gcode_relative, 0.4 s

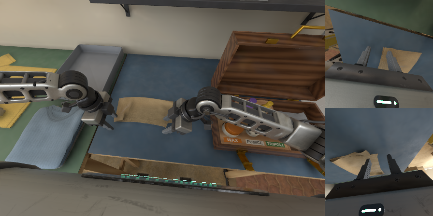R 315 9 28, 1 52 -85, -100 1 0, 46. L 312 225 28, 0 -14 -99, 100 0 0, 46. Base. Head 5 58. Camera 109 6 482, 53 5 -85, 9 -100 0

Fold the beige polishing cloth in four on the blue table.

T1 G91 G1 X-6.3 Y-8.9 Z21.6
T2 G91 G1 X-8.5 Y4.9 Z25.4
